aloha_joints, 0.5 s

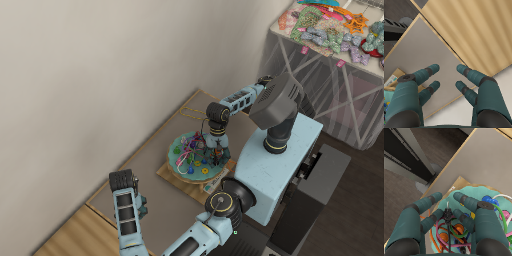R joints 49 42 -66 133 -99 88 -135, 261 -38 171, -25 32 -91, 79 61 0, 19, tips 19 -17 131, 19 17 131, -19 18 131, -19 -17 131. L joints 76 88 -74 128 -89 92 87, 363 337 230, 0 0 -100, 68 73 0, 30, tips 18 23 131, 19 -23 131, -19 -23 131, -19 23 131. Torso joints 754. Base. Camera -99 628 1360, 36 -50 -79, -81 -59 0
[1.329, 1.532, -1.293, 2.226, -1.557, 1.605, 1.515, 0.26, 0.018, 0.023, 0.131, 0.019, -0.023, 0.131, -0.019, -0.023, 0.131, -0.019, 0.023, 0.131, 0.853, 0.729, -1.156, 2.322, -1.726, 1.542, -2.348, 0.17, 0.019, -0.017, 0.131, 0.019, 0.017, 0.131, -0.019, 0.018, 0.131, -0.019, -0.017, 0.131, 0.754, 0.000, 0.000, 0.000]

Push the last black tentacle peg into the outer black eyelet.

[1.329, 1.532, -1.293, 2.227, -1.557, 1.605, 1.515, 0.27, 0.018, 0.023, 0.131, 0.019, -0.023, 0.131, -0.019, -0.023, 0.131, -0.019, 0.023, 0.131, 0.851, 0.732, -1.156, 2.324, -1.727, 1.540, -2.350, 0.01, 0.019, -0.009, 0.131, 0.019, 0.007, 0.131, -0.019, 0.011, 0.131, -0.019, -0.010, 0.131, 0.754, 0.000, 0.000, 0.000]
